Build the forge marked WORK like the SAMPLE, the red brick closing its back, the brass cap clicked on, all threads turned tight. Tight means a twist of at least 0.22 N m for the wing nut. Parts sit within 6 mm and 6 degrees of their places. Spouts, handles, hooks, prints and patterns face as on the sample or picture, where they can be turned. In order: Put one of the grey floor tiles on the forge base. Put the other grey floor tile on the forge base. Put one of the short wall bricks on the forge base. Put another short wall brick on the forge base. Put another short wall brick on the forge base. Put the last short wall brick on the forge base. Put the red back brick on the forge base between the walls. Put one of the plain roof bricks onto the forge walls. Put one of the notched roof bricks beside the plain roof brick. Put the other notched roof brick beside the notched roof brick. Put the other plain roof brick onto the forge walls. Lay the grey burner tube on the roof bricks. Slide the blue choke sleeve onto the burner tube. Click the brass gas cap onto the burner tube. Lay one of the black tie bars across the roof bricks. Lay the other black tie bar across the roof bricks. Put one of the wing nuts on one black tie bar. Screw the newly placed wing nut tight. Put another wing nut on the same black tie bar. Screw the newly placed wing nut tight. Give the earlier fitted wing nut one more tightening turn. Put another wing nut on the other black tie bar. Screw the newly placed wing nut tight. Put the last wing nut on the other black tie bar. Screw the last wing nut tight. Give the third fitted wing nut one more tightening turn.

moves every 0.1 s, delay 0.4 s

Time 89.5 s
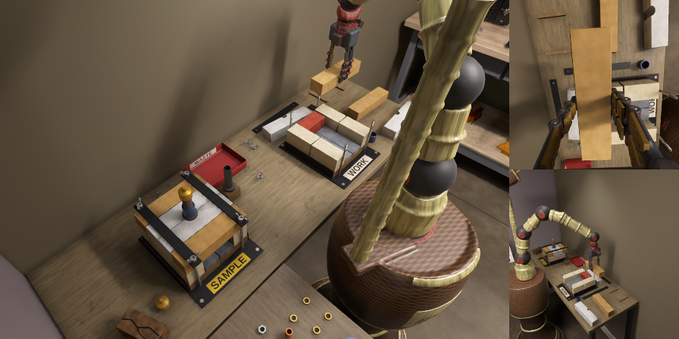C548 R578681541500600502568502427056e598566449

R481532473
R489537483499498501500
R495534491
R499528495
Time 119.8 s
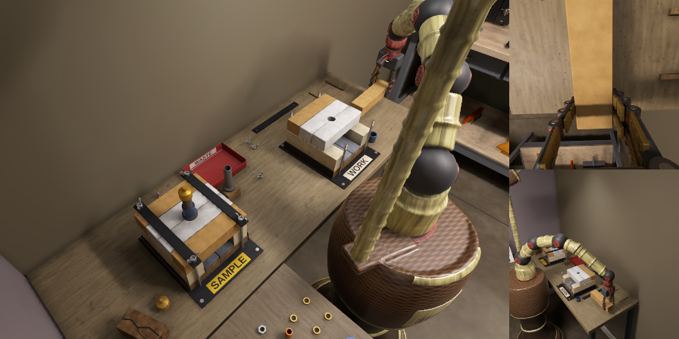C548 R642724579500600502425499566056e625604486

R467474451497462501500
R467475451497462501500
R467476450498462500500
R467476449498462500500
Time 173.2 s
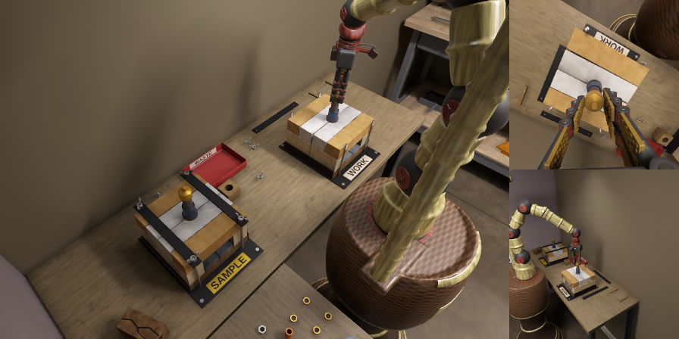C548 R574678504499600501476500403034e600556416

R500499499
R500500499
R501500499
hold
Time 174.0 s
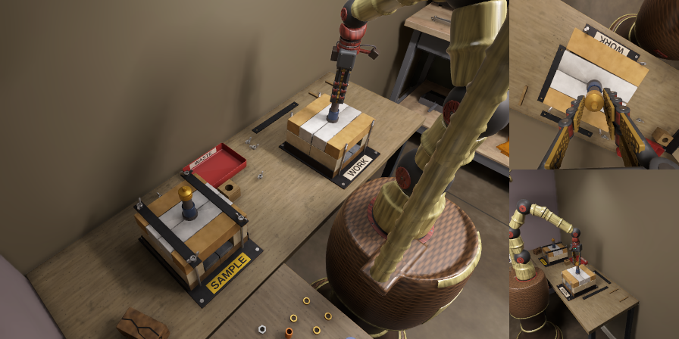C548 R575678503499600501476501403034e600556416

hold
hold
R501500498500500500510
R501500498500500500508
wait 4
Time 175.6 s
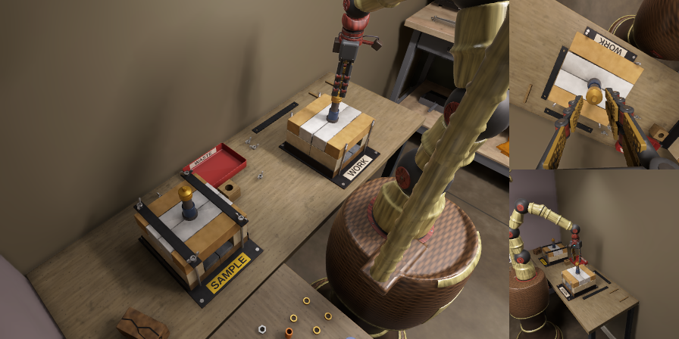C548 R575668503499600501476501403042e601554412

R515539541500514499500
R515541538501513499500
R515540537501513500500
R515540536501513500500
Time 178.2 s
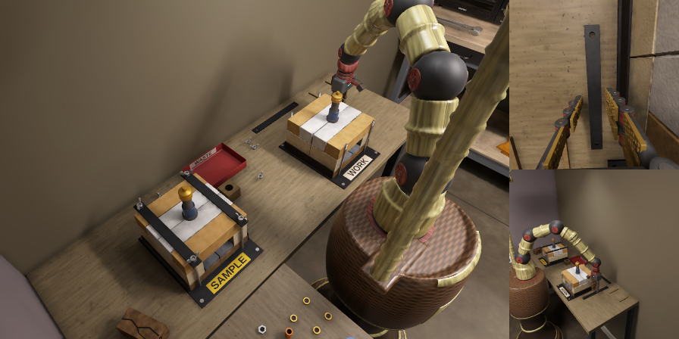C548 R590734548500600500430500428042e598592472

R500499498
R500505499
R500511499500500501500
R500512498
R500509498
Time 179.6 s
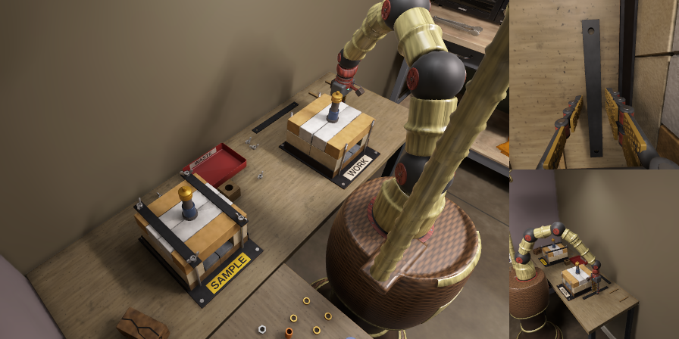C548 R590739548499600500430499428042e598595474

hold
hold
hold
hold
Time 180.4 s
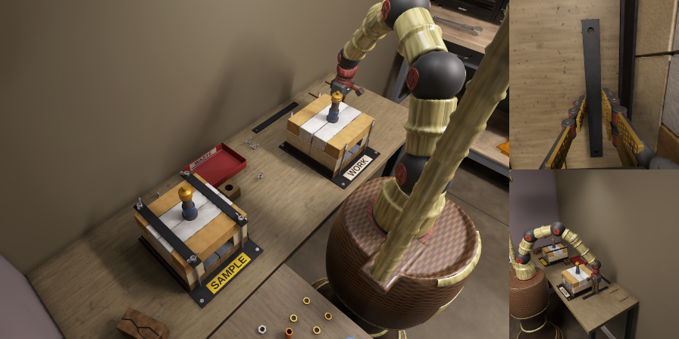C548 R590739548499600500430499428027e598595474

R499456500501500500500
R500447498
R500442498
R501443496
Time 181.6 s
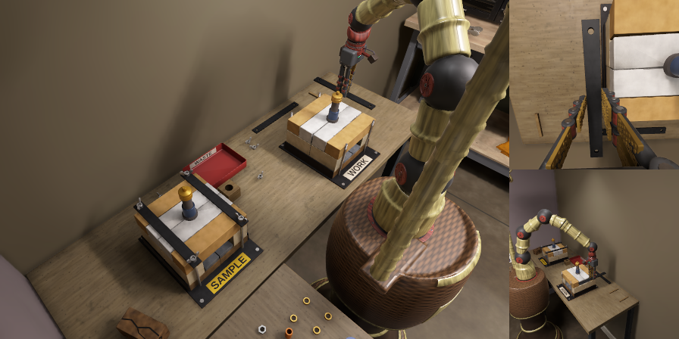C548 R591698539499600501430500428027e600572452

R501497486
hold
R500497498
hold
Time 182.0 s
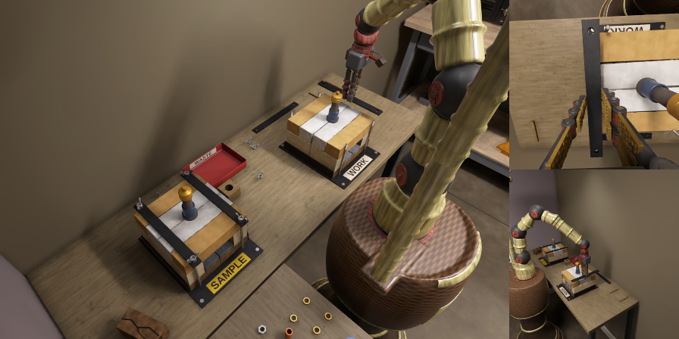C548 R593694525499600501430500428027e602564439

R500498498
R496499494501500500500
R492501490
R491501488
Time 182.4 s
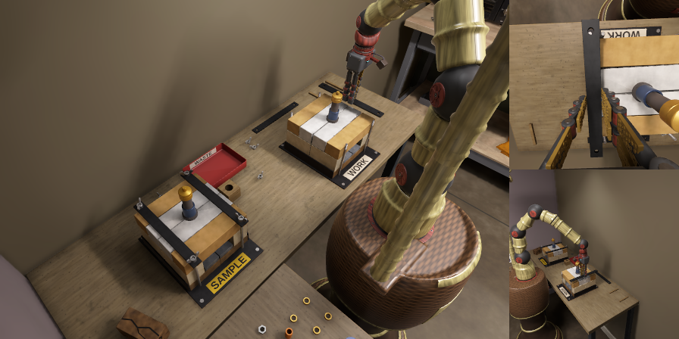C548 R593694523499600500430500428027e602564437

R493501491501500501500
R496502495
R499505497
R500506498
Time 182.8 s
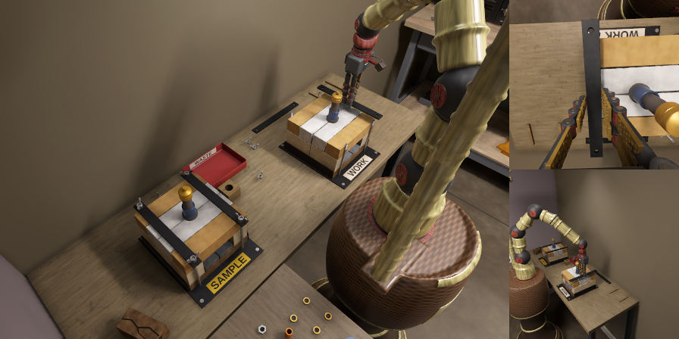C548 R591695520499600501430500428027e602563436

R500505498
R500502499
hold
hold
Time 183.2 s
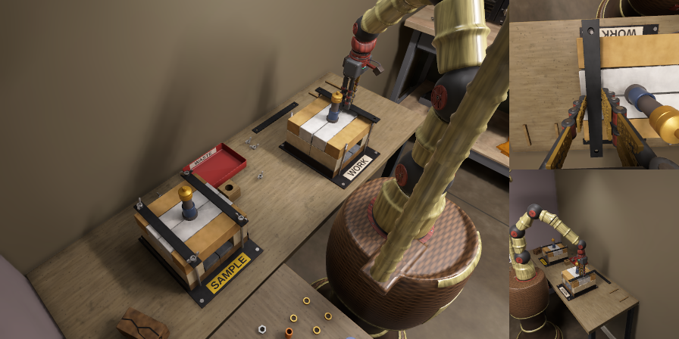C548 R589697519498600502430500428027e601563435

hold
R500500498
R500503498
R500505498
R500503499
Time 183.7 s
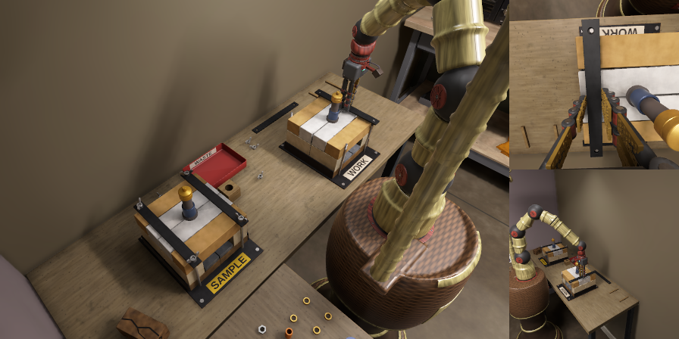C548 R589699519498600502430500428027e601564436

hold
hold
R500497498500500500500
hold
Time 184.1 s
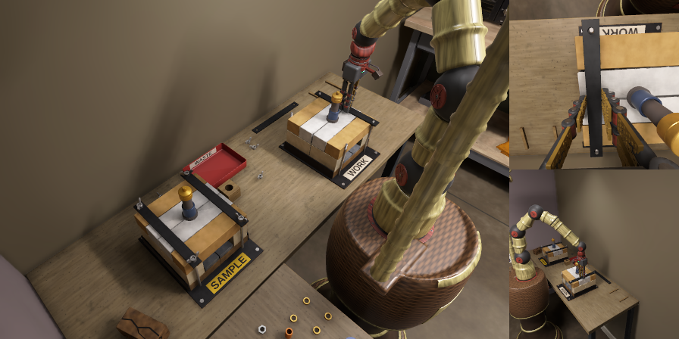C548 R589701519498600502430500428027e601565437

hold
R500497499
R500498499500500500510
R500498499500500500508
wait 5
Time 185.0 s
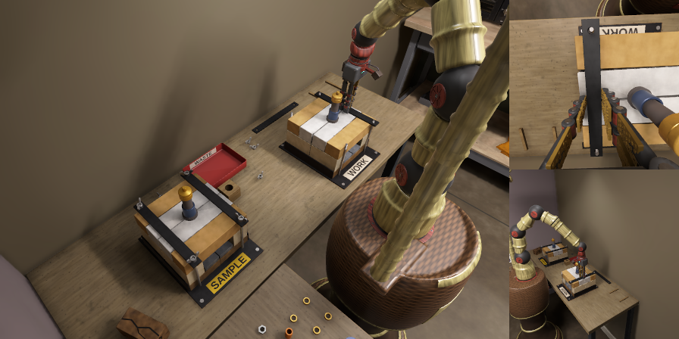C548 R589701519498600501430500428027e601565438

hold
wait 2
R500498498
R500489498
R499478499501499500506
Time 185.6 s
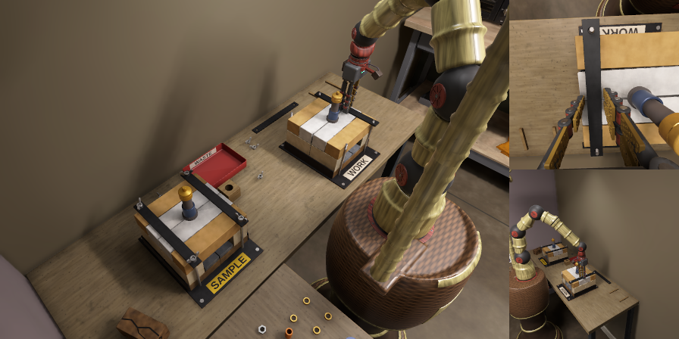C548 R589701519498600501430500428035e601565438

R488473505501492500500
R474477511501482500500
R460488519501472500500
R452497525501466500500
R449505526501463500500
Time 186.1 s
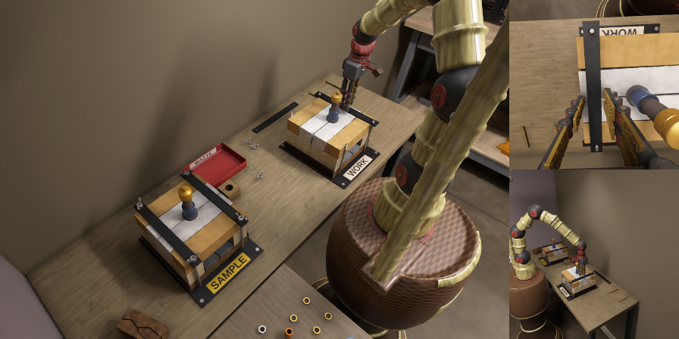C548 R589697519498600501431500428035e601563436

R448507527502462501500
R448509526502462501500
R448512525502462501500
R449518525502462501500
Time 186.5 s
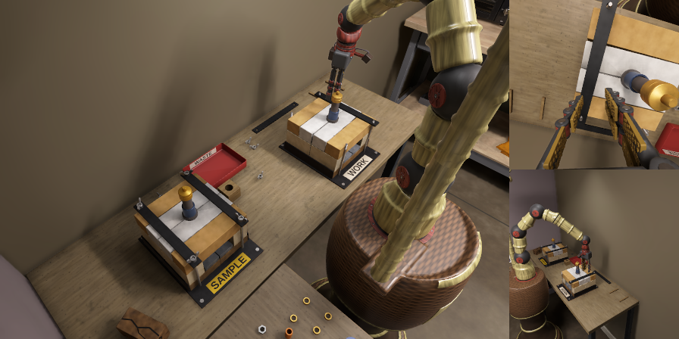C548 R575691527498600502460501408041e596565440

R449525526503463501500
R454534523503466501500
R460541519503471501500
R471545514502478501500
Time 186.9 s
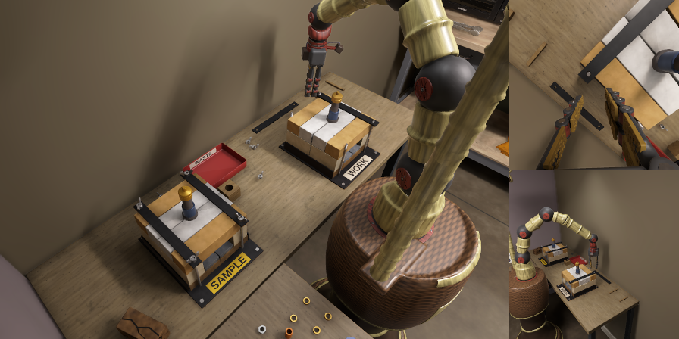C548 R553696538498600502513502401041e585573452

R480545510502485501500
R489541506502491501500
R494536503502495501500
R499530500
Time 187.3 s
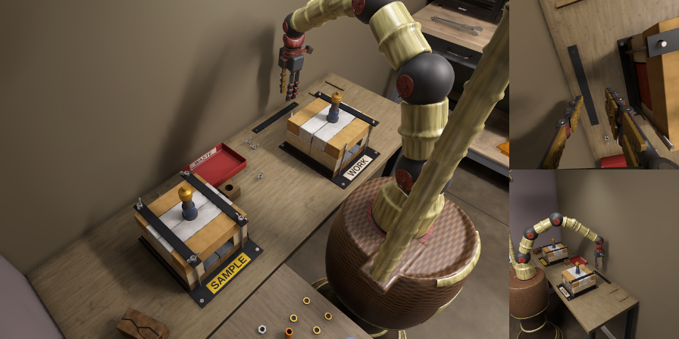C548 R534710548497600503558504419041e574586464

R500525499
R501514499
hold
hold
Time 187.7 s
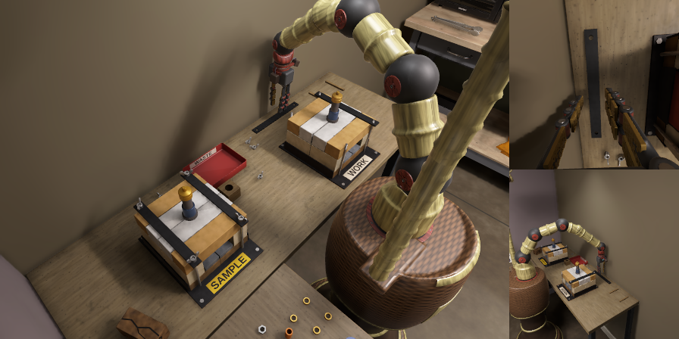C548 R527727552496600504571505430041e568598471

R500498499500500500500
hold
hold
R501502500
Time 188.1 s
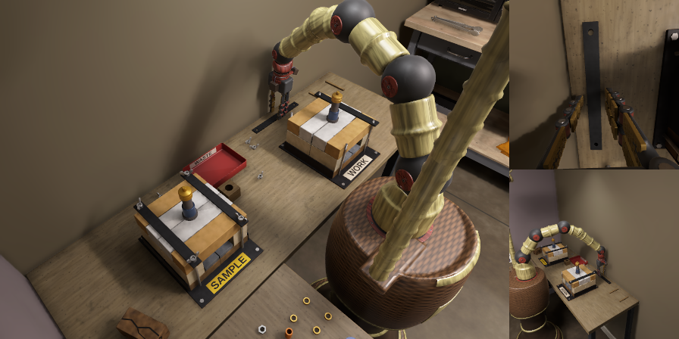C548 R527735552496600504571506430041e567602473

R501506500
R501508500
R501506500
R501503499
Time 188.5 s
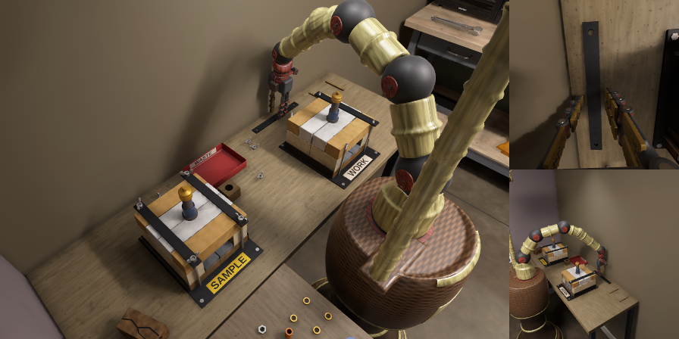C548 R527735552496600504571506430041e567602473

hold
hold
R500498498500500500474
hold
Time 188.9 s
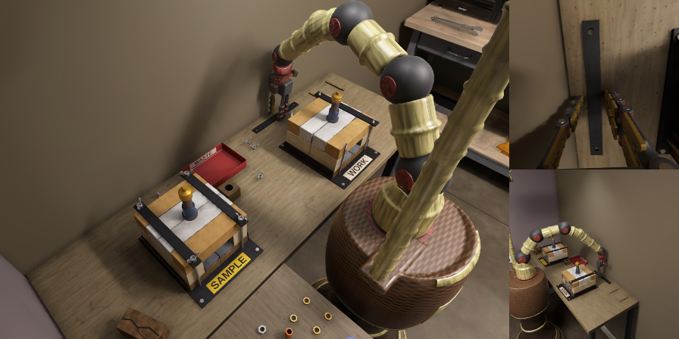C548 R527738553496600504571506430041e567604475

hold
hold
hold
hold
hold
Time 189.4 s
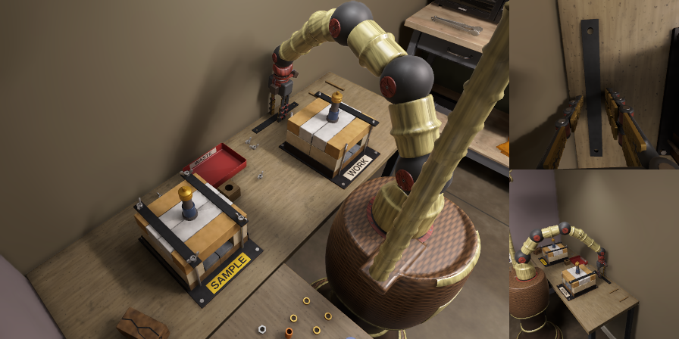C548 R527739552496600504571506430041e567604475

hold
hold
hold
R500485499
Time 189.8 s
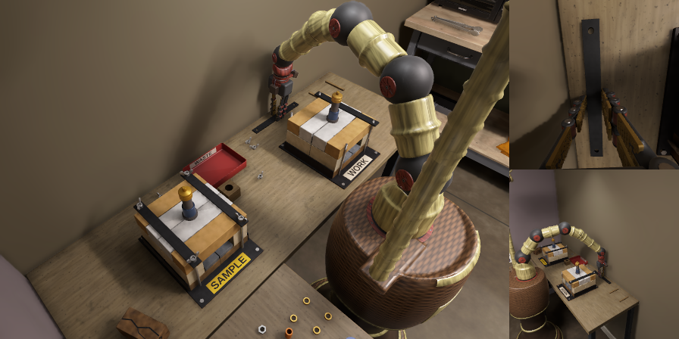C548 R527739553496600504571506430027e567604475

R500470499
R500451499501501500500
R503441494500503500500
R506435485500510500500
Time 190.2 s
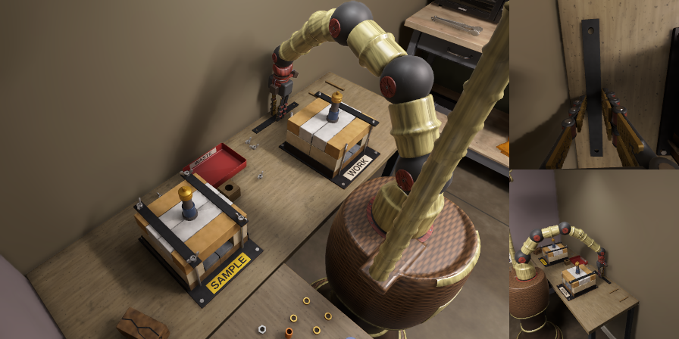C548 R527739552496600504571506430027e567604475

R510435475499516500500
R513437467498521500500
R515438463498523500500
R516440461498525500500
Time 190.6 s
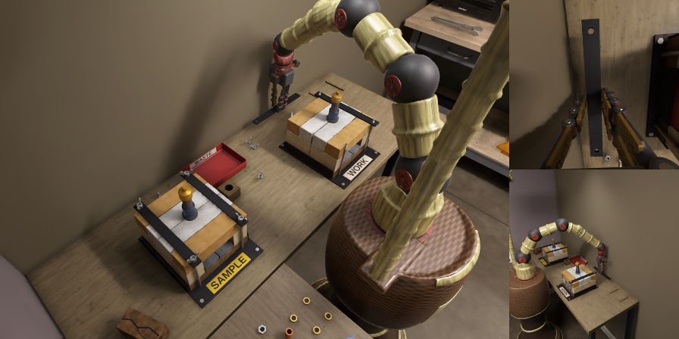C548 R528723552496600504570506428027e569595469

R516441460498526500500
R517442459497527500500
R517442459497527499500
R518443458498527499500
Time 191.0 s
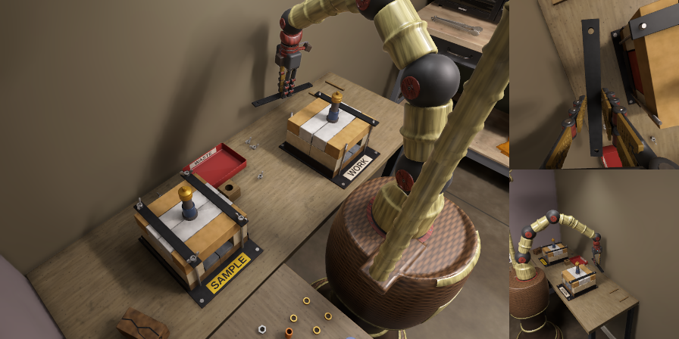C548 R532698540496600504547505412027e576577454

R519445456498528499500
R520449452498531500500
R521457449498534500500
R523479446498535499500
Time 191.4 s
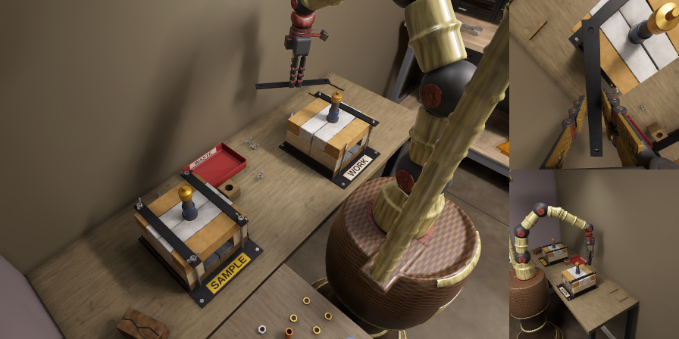C548 R539675523497600503511503401027e585563435

R523503447498534499500
R518532458498527499500
R512551473498518500500
R506558486498510500500
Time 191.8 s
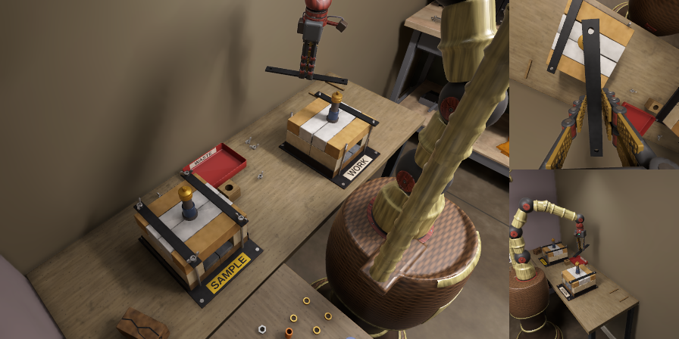C548 R547655504498600503468502405027e596554414

R504553493499505500500
R503544495500502500500
R503537496500501500500
R503529497
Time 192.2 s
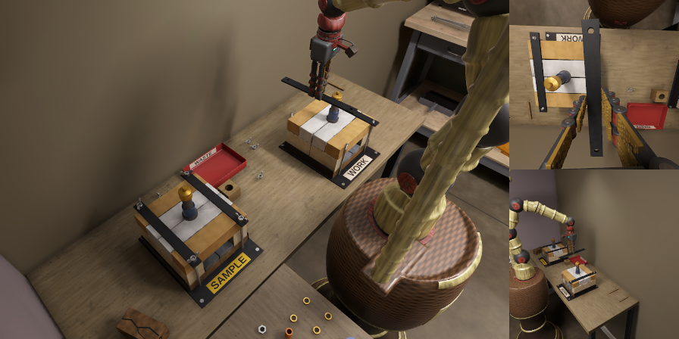C548 R554666486499600502434501425027e601553403

R502522499
R501511500
R501502500
hold
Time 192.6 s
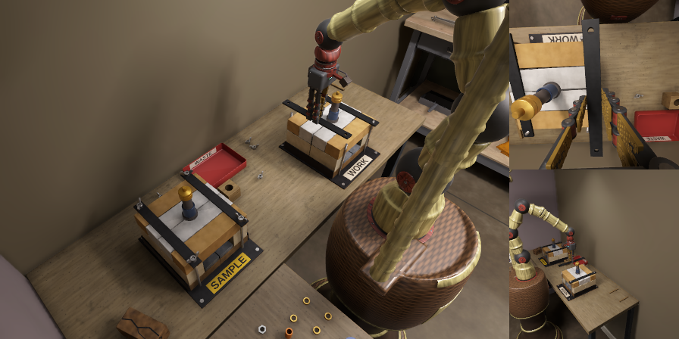C548 R555687484499600500430500428027e597556410

hold
R501498499
R501498500
R505500504
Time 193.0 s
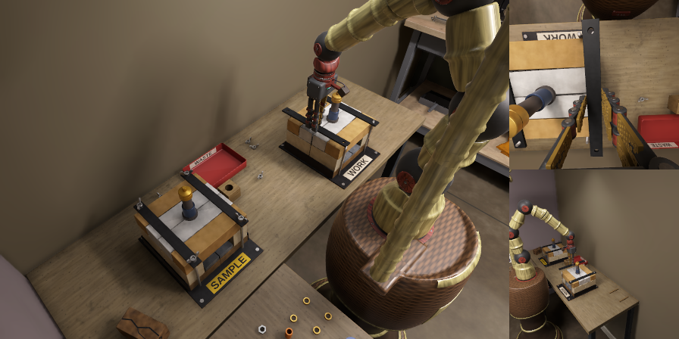C548 R555693484499600500430500428027e595558414

R509502508
R510503509501500500500
R509502508
R506503504
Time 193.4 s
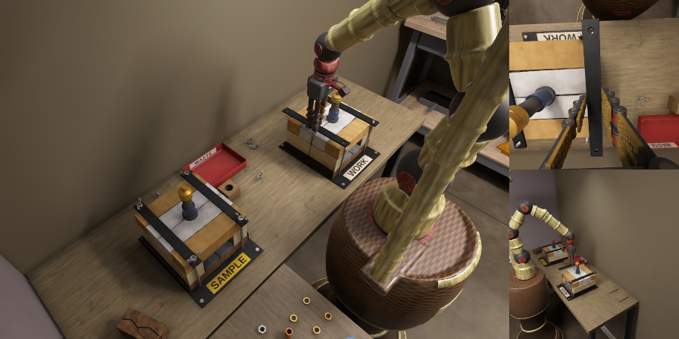C548 R555693484499600500430500428027e595558414

R503504501
R501505499
R500505499
hold
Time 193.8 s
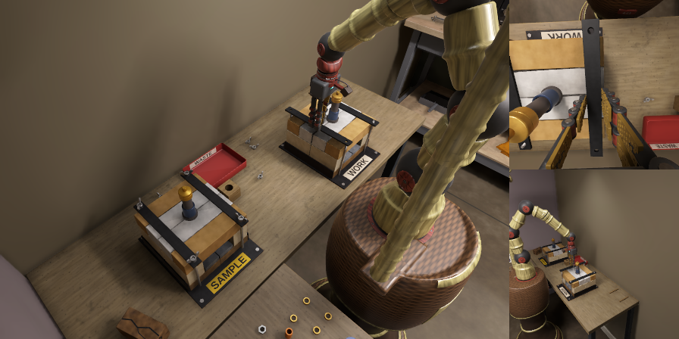C548 R558695488499600501430500428027e595558416

hold
hold
hold
hold
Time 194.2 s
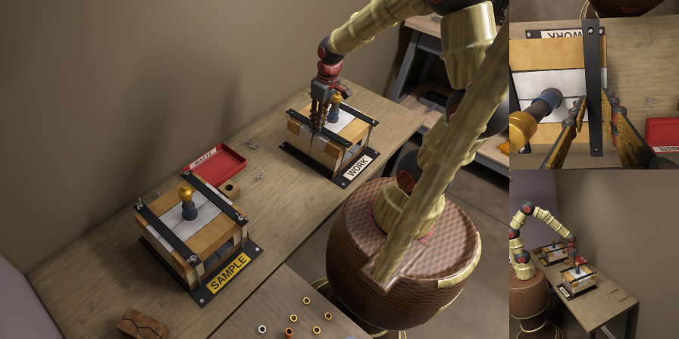C548 R559698488500600501430501428027e594559418

hold
R501498500
R502498500
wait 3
R501501499
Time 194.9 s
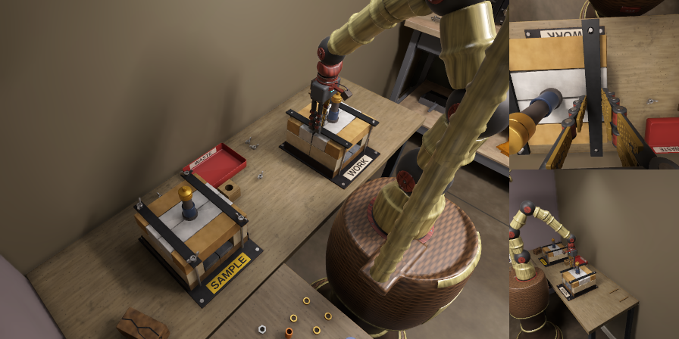C548 R559699488500600501430501428027e594559418

R501504499
R501505499
R501503500
hold
R501501500500500501500
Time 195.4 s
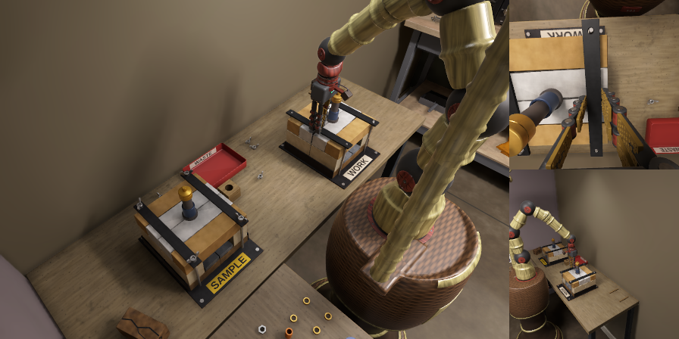C548 R559700488500600501430501428027e594559418

hold
hold
R501498500500500500500
hold
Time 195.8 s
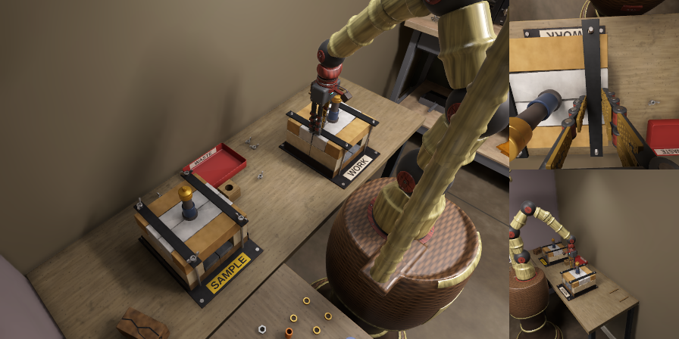C548 R559701488500600501430501428027e593560419

hold
hold
R501499499500500500510
R501499499500500500508
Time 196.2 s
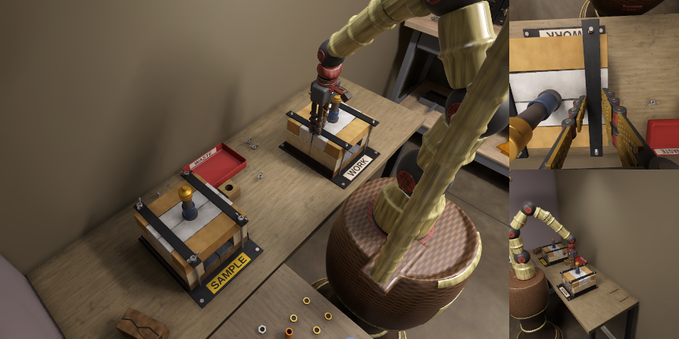C548 R559701488500600501430501428027e593560419

hold
hold
hold
hold
R501498499
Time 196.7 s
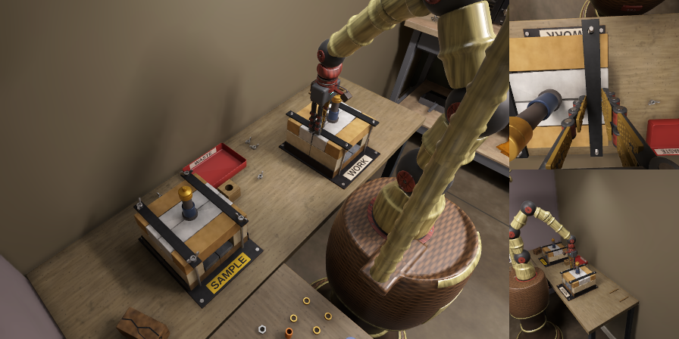C548 R559701488500600501430501428029e593560419

R499490500500499501500
R496480501500497501490
R479480505500488500500
R458488510500477500500
R441497516500469500500
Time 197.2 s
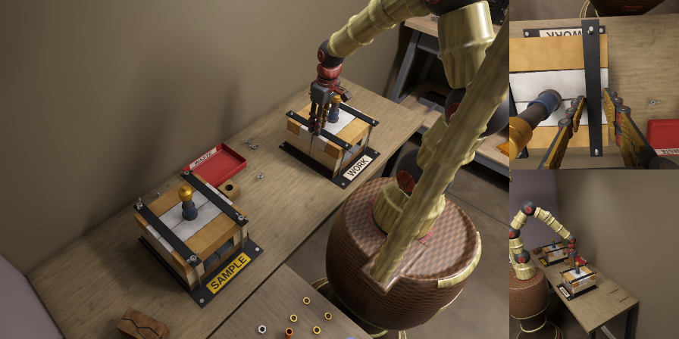C548 R559700488500600501430500428035e593560419

R434502518500465500500
R432507518500464501500
R434512516500464501500
R441523514500466501500
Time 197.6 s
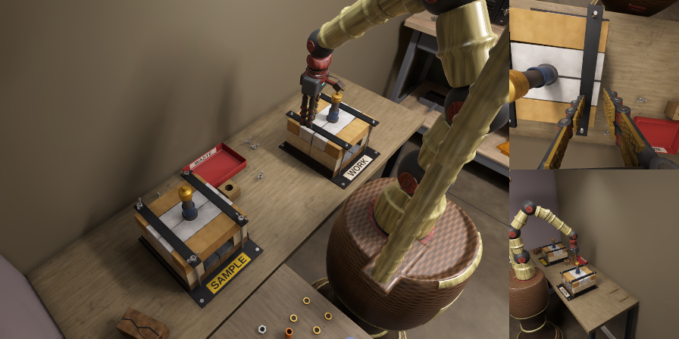C548 R547694491500600501448501414035e591559420

R448535513501470502500
R461545510501478502500
R474548507500485502500
R487545504500491502500
